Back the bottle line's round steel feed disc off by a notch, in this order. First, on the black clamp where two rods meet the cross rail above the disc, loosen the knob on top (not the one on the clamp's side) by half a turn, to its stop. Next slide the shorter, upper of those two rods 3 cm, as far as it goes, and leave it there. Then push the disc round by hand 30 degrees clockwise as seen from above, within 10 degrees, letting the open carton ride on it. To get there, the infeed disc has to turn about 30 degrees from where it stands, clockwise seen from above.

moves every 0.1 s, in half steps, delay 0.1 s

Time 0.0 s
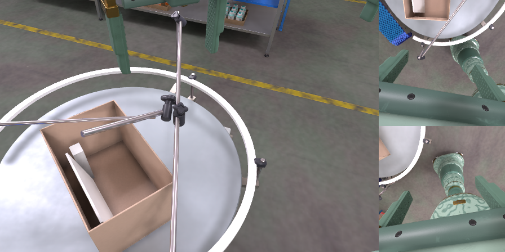C548 R591554364499600500591501542110e658512386 L498553325499600500591501542110e567479317

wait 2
L499500498500502500500
L496504498500506500500e497506507
L492506496500510500500e495512514
R502498499 L488508494498514501500e493514515
L485510493498518501500e491518519
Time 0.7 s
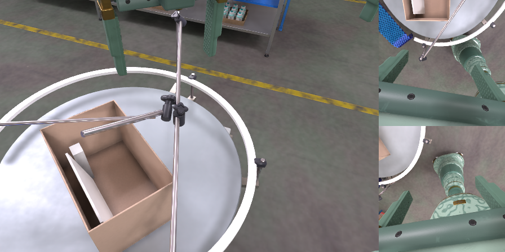C548 R590554364499600500591501542110e658512386 L496554325499600500593501537110e566481319

L483512493497524502500e489524523
L480514492497528502500e487528527
L476516490497532502500e487534529
R500500500 L473516490495536504500e485538531
L470518490494542505500e485544533
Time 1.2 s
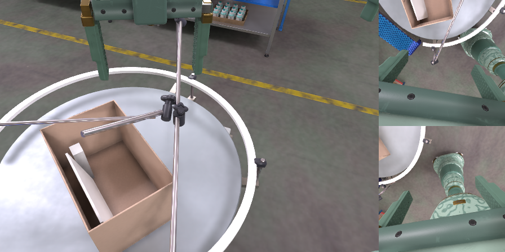C548 R591553364499600500591501542110e658512386 L491558323497600498599503513110e563487325

L467516492494546505500e486548535
L466516490492550506500e486554535
L464516491490556507500e486560535
L464516494489562508500e487564534
L463516497484566509500e488568531
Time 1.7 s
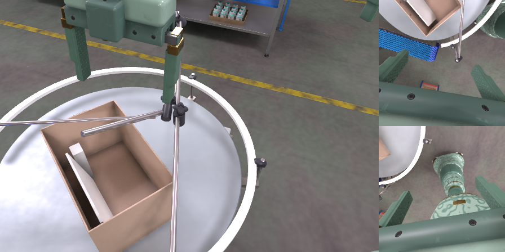C548 R591553364499600500591501542110e658512386 L482562321490599493594507466110e559500333

L461514501481570509500e490572530
L462514505479576505500e490578527
L465514510476578505500e492578523
L468518514474582504500e494580519
L471518521471586504500e497586517
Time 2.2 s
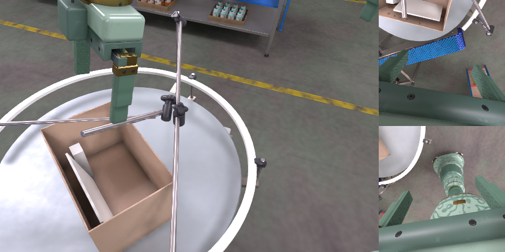C548 R591554364499600500591501542110e658512386 L472567323477596486551499414110e555520341

L474520526468588501500e501584512
Re500500500 L479524532464592499500e500586507
L484528536463592497500e502584503
L489532540462590495500e506584498
L495538544460590492500e508582494
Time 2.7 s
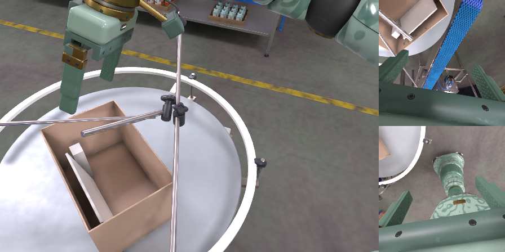C548 R591554364499600500591501542110e658512386 L466574331463591481473470409110e555542343

L501542546459590491500e510578490
L508548549459588491500e511578487
L513554559460588489500e513576483
L526566580465588489500e514580478
L541570604480574490500e513576473
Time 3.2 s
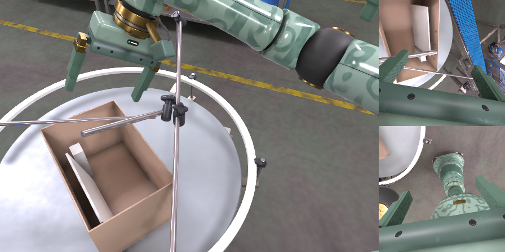C548 R591554364499600500591501542110e658512386 L468587346454587481417451473110e558563341

L557568619500546490500e508562474
L567562617515520489500e505546479
L577562602518508484500e504536482
L580564583514504482500e504532482
L577562562510500483500e503528483
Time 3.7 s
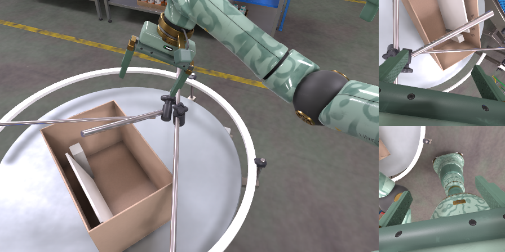C548 R591554364499600500591501542110e658512386 L485605375460592497408460500110e560578334

L570556545507500483500e504524485
L560548531504500485500e503518488
L550538521502498486500e503514490
L537526513500498490500e500510493
L522516506
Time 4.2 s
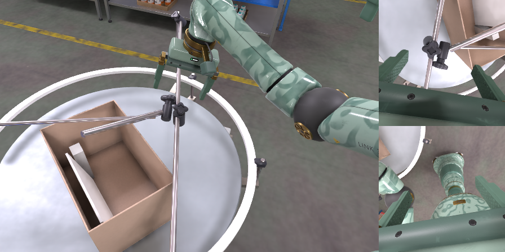C548 R591554364499600500591501542110e658512386 L501618384473596500404473499110e561584331

hold
L502498499502500499500
hold
L500498500
L500500500500500500460
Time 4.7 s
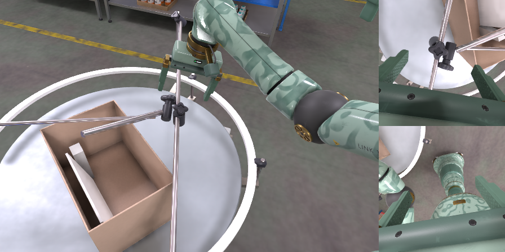C548 R591553364499600500591501542110e658512386 L503619385474597500403474499110e562585330

L499510498500500500460
L500522497500498500460
L499528496500498500483
L498528497
L496528498
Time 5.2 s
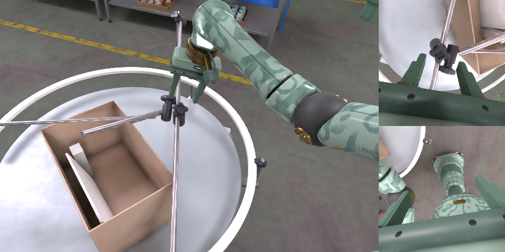C548 R591554364499600500591501542110e658512386 L503624384474597499403474499054e562586330

L497528500
L496528498
L496528498
L496526498
L497522500
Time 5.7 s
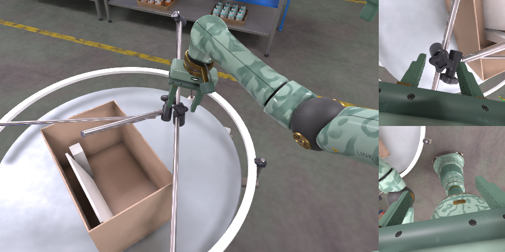C548 R591554364499600500591501542110e658512386 L502632384474597499403474498054e561587328

L497512500
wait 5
L502498499
hold
hold
hold
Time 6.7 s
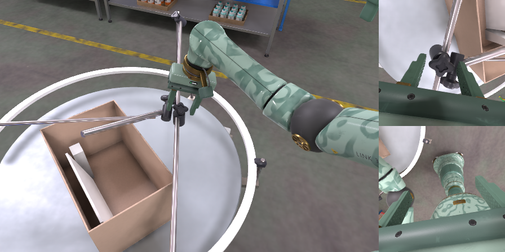C548 R591554364499600500591501542110e658512386 L501634384474597499403474498054e560588328

L500500497502500499460
L500500497502500499460
L500498500500500500460
L502498499500498500490
L502498499503484500490
L502498499511456502490
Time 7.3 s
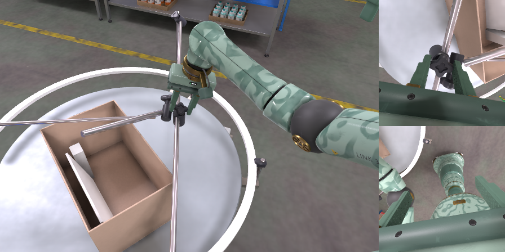C548 R591553364499600500591501542110e658512386 L501634384475597500403475498037e561588328

L500498500520426500500
L500498500526404501500
L500498500528394502500
L499498498530388500500
L499498498528388502500
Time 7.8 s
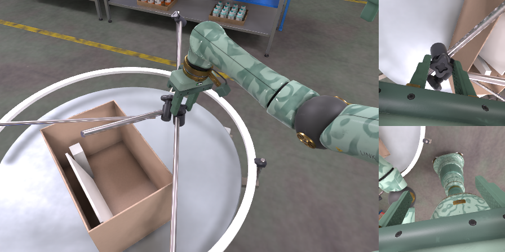C548 R591553364499600500591501542110e658512386 L502634384475597500427481434037e563587329

L498498497528390502500
L498498497528390502500
L496498495528388502500e500498500
L496498495528388502500
L495498494528390502500
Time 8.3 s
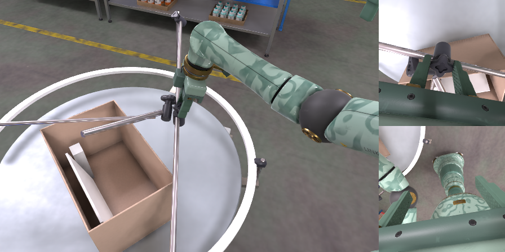C548 R591554365499600500591501542110e658512386 L502634385475597500518505402037e564585331

L497498492528388502500
L497498492528388502500
L499498491528394502500
L499498491523406501500
L500498490518424501500
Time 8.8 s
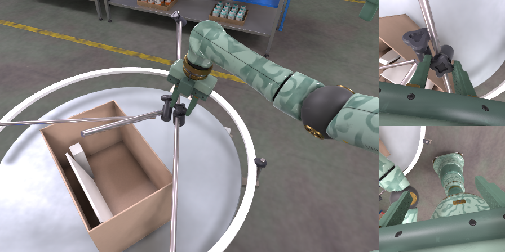C548 R590554365499600500591501542110e658512386 L501634385475597501591524465037e565584332

L500498490513444501500
L502498489507464500500
hold
L502498489504480499500
hold
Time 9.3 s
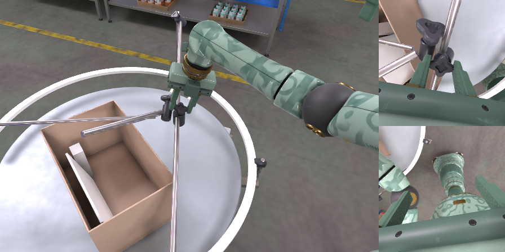C548 R590554365499600500591501542110e658512386 L501634385474597500597526503038e566583332

hold
L502498489503482500517
hold
hold
L502500499
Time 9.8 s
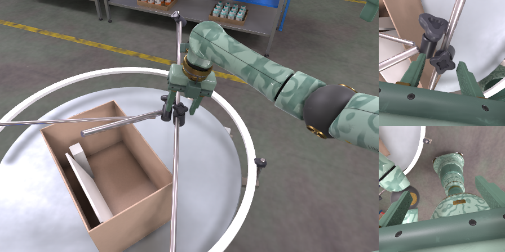C548 R591553364499600500591501542110e658512386 L501634384474597500596526509054e566584332

L503488500499502498500
R500500500 L506460498494514499500e499500498
L493444490487530499500e485498496
L458456473478548501500e460492497
L427474461473562500500
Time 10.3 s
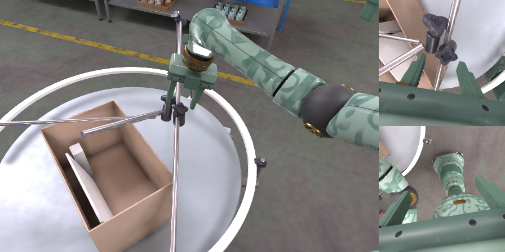C548 R591554364499600500591501542110e658512386 L500626383474597497596526493054e565583332

L413488459470566500500
R498500501 L413502459470566500500
L417516461471566501500
L431530466476556500500
L450540475486536501500
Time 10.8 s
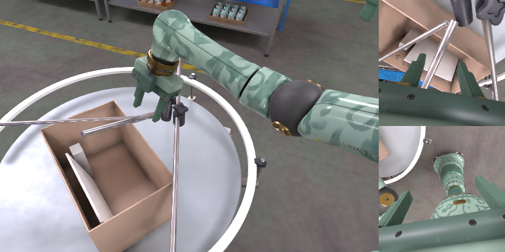C548 R590554364499600500591501542110e658512386 L478627372469595488574516435054e549579329

L471536487496518501500
L486520495498506501500
hold
L503498500
hold
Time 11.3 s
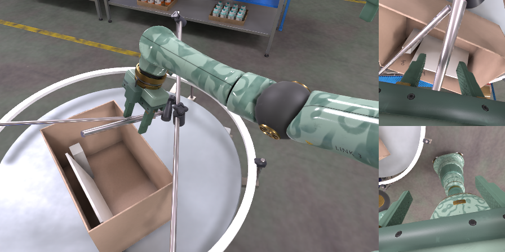C548 R591554364499600500591501542110e658512386 L472633370468594488566513426054e543578327

L502500499500500500460
L500500500500500500460
L500500500500500500460
L502498499500500500484
hold
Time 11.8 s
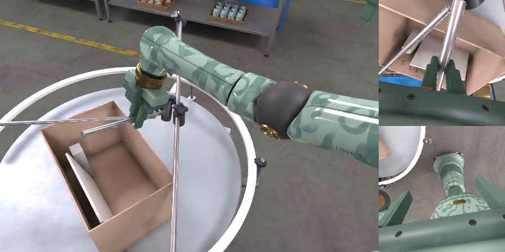C548 R591554364499600500591501542110e658512386 L473633370468594488566513426015e543578327

hold
L504500502
L511504509
L520508518
L526512523
L526512523
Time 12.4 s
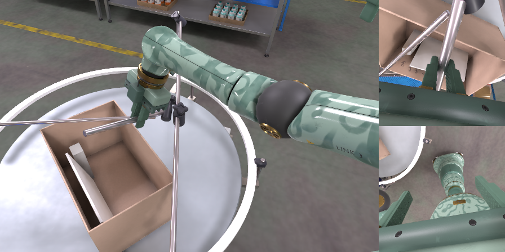C548 R590554364499600500591501542110e658512386 L474633371468594488566513426015e543578327

L524510520
L518506514
hold
hold
L508502504
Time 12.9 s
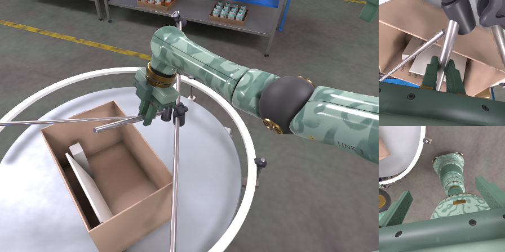C548 R590554364499600500591500542110e658512386 L478635375468594487566513426015e544577329

hold
L503498500500500500500
hold
hold
L504498502
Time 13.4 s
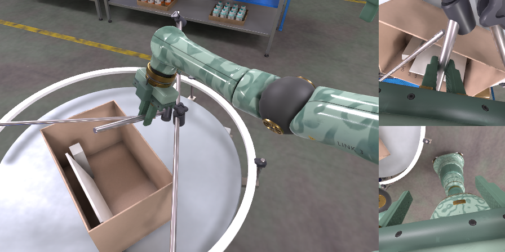C548 R591554364499600500591501542110e658512386 L478635375468594488566513426015e545577329

L504498502500500500540
L504498502500500500540
L504498502500500500540
L501498502500500500510
L506490501502498499500
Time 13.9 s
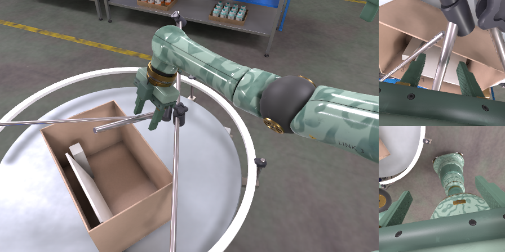C548 R591554364499600500591501542110e658512386 L478635375468594487566513426056e545577329

L522466506503490498500
L546444516506482495500
L572432524510468493500
L591438530511456492500
L603452534512452489500
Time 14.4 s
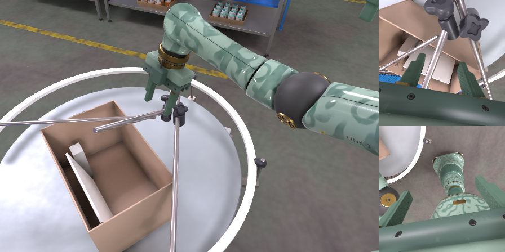C548 R591554364499600500591501542110e658512386 L489624379474596488578514439056e551577332

L609470534513450488500
L610488536512450489500
L610508536512450489500e545512504
L603534534513452488500e528530487
L590564529513452488500e514542478
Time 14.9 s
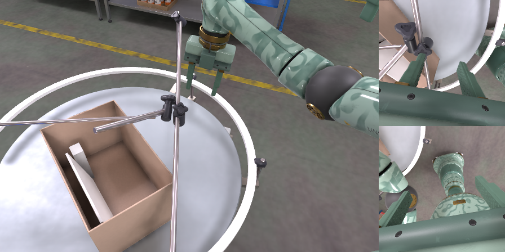C548 R591554364499600500591501542110e658512386 L518620388488599491598510481056e566577336

L567588521513452488500e509538479
L548602515513454491500e504534478
L530602510511462492500e496526481
L516592505510472493500
L507574503
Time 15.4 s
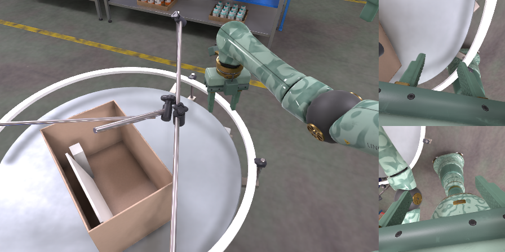C548 R591554364499600500591501542110e658512386 L532643393499600498598501520056e568586331

L503548500
L500524500
hold
hold
hold
R500504500 L502502499
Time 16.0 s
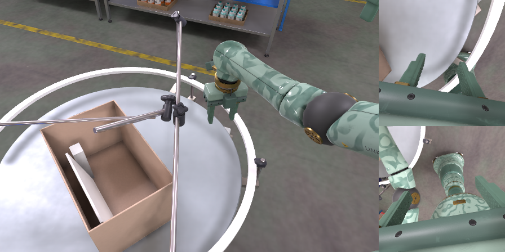C548 R591554364499600500591501542110e658512386 L532652394500600500597500523056e566586330

R500512500e504498495 L499512498e506508505
R502526499e507502493 L499526498e511520509
R502536499e507514493 L502538499e511532509
R500546500e505524496 L502546499e507534507
R500548500e503530498 L500550500e502534506
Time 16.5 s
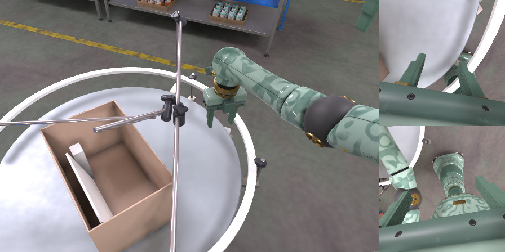C548 R591559364499600500591501542110e659513385 L532657393500600500597500523056e568590332

R502544499e503532498 L500546500e504536505
R502540499e503532498 L500540500e506538505
R502540499e502532499 L502538499e506540505
R500540500e502534499 L502540499500498500500e504538505
R500540500e502534499 L500540500e505540504
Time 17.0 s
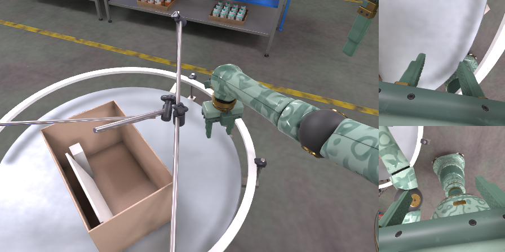C548 R591571364499600500591501542110e660522385 L532670393500600500597500523056e569600333

R500542500e500536500 L500542500e505542504
R502540499e500536500 L500540500e505542504
R500538497e500534500 L502538499e508540504
R500538497e500534500 L502538499e508540504
R502540499e500534500 L499540498e505540504
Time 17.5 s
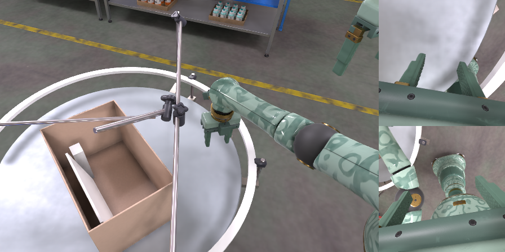C548 R591582364499600500591501542110e660531385 L532681393500600500597500524056e571611334

R500540500e500534500 L499540498e506540505
R500540500e500534500 L500538500e506540505
R502538499e500534500 L501538502e507540507
R502534499e502532499 L500534500e513540508
R502524499e500524497 L502524499e516536508
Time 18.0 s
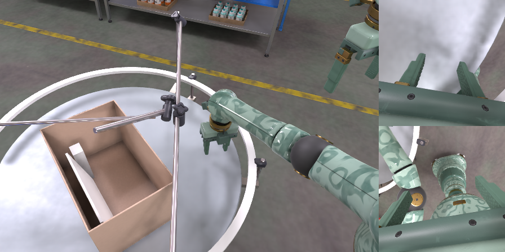C548 R591593364499600500591501542110e660540385 L532692394500600500597500524056e572621335

Le511518505
hold
hold
hold
hold
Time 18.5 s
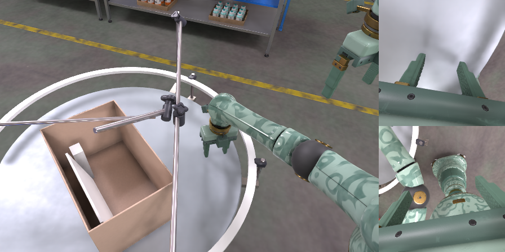C548 R591596364499600500591501542110e660543384 L532694394500600500597500524056e574626336

hold
L499500498e495508494
Le488518487
Le483522483
R499500498 Le481522481
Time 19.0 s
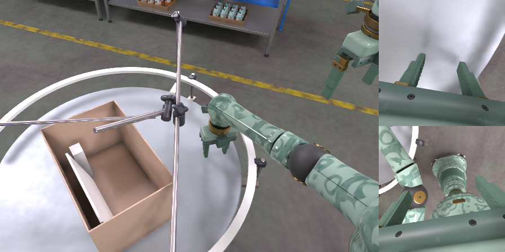C548 R591596364499600500591501542110e660543384 L532695393500600500597500524056e573627335

Le479522481
Le476520480
L501498502e474518482
L503504500e481512487
L502508499e491504494
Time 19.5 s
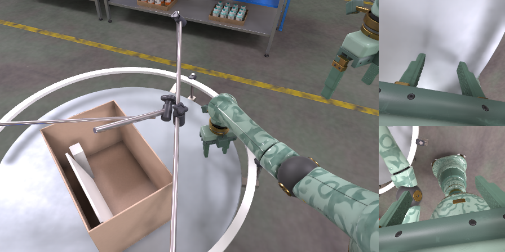C548 R591596364499600500591501542110e660543384 L532695393500600500597500524056e567633330

L500510500
L500510500
L502510499
L500510500
L500512500
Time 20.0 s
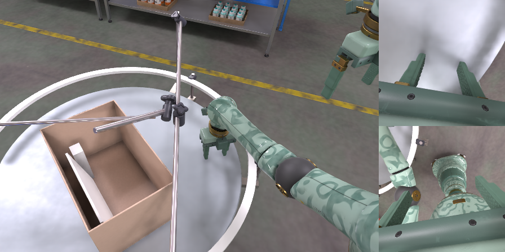C548 R591596364499600500591501542110e660543384 L532698393500600500597500524056e566633330

L500510500
L499498498
hold
L500500500
hold
